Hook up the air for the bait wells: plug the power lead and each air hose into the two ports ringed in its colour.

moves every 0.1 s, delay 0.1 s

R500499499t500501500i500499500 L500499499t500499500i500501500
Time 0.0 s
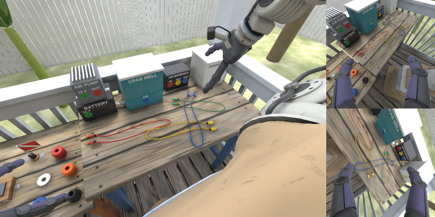C548 R537567353469587537516466593126t500426646i500574647e606496299 L434580272538563568588498453126t500575646i500426647e374552187 E458548

R500498499497508503500t500512500i500488500 L500499499497495494500t500488500i500512500
R500498498493520509500 L500499498492486485500i500512500
R501499498489532514500t500510499i500490499 L500499498487478476500t500489500i500511500
R501499498486541517500t500507499i500490499 L501499499483472470500t500493500i500511500
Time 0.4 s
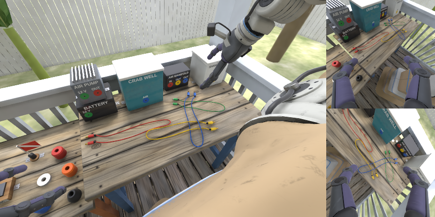C548 R537567352469587537537475589109t500437646i500562647e606496299 L434580272538563568592481466109t500563646i500437647e374552186 E458548

R500498499484545519500t500506500i500489500 L501499499481469466500t500494500i500511500
R500498499483546520500t500506500i500488500e497495498 L500498499481468465500t500495500i500511500
R501499499483547520500t500506500i500488500 L500498498481467465500t500494500i500511500
R501499498484547520500t500507500i500488500 L500499498481467465500t500493500i500511500
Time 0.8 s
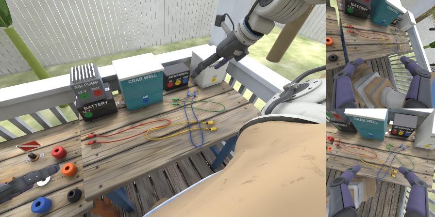C548 R537567353469588537587511547088t500445646i500550647e605495298 L434580272538563568574435518089t500556646i500450647e374552186 E458548

R500499498484547520500t500508500i500488500 L501499499481468465500t500492500i500511500
R500498499484546520500t500508500i500488500 L501499499481469465500t500492500i500512500
R500498499484546519500t500508500i500488500 L500499499481469466500t500492500i500512500
R501499498483546520500t500508500i500488500 L500499499481468465500t500492500i500512500
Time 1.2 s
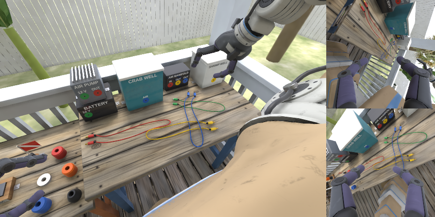C548 R537567353469587538588542476064t500454646i500536647e605494298 L434580272539562568514423563066t500546646i500463647e374552186 E458548

R501499498483546520500t500509500i500488500e503506505 L500498499481467465500t500493500i500512500
R500498499484546520500t500512500i500495500 L501499498481468466500t500489500i500506500
R500499499483547520500t500512500i500495500 L501499498481468466500t500488500i500506500
R501499498483546520500t500512500 L500499499481468465500t500487500
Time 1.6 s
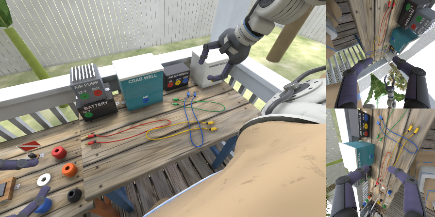C548 R537567353469587538534547419041t500467646i500524647e606496298 L434580272538563568446455571043t500535647i500475647e374552186 E458548

R500498498484546519500t500505499i500490498 L500499499481469465500t500494498i500510497
R500498499483547519500t500520493i500468486 L500499498481468465500t500479492i500532486e499496498
R500499499483546520500t500507498i500490497 L500499498481468465500t500491497i500512496
R501499499484547520500t500520493i500478489 L501498499481468465500t500481494i500521490
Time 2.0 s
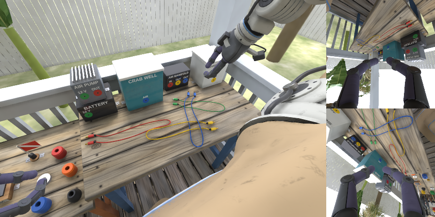C548 R537567353469588537460524411005t500484643i500505641e605494298 L434580272538563568409512540005t500516642i500494641e374551186 E458548

R501498499485542518500t500493504i500519507 L501498499483472469500t500508504i500481507
R500499498487535515500t500491504 L500499499485476473500
R500499498492523510500 L500499499490484482500t500510504
R500498499497510504500 L500499498496493493500
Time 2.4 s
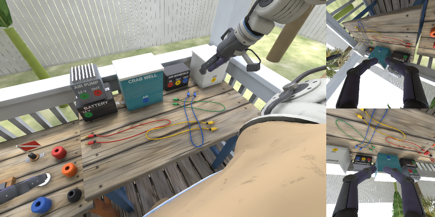C548 R537567353469588537416493447019t500480645i500517645e605494298 L434580272538563568417555496020t500520645i500483645e373550186 E458548

L501499498
hold
hold
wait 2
R501497497 L501498498
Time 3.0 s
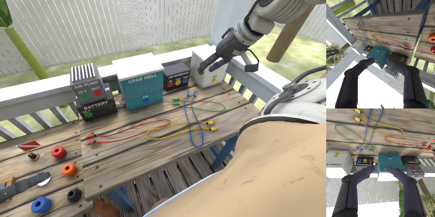C548 R537567353469588537413491451026t500478646i500521646e604494298 L434580272538563568419558492026t500522646i500479646e373550186 E458548

Re499497496
L500498498
hold
hold
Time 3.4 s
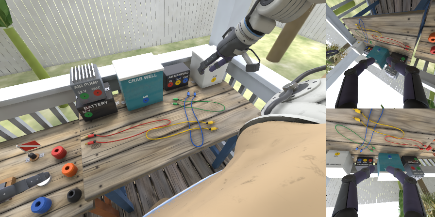C548 R537567352469588538413491451026t500478646i500521646e604493296 L434580272538563568419558492026t500522646i500479646e373550186 E458548

R500500499
R500504499e496499497 L501504499e501509500
R501512498e494503493 L501512499e501520502
R500520498e493509494 L500520498e502529502
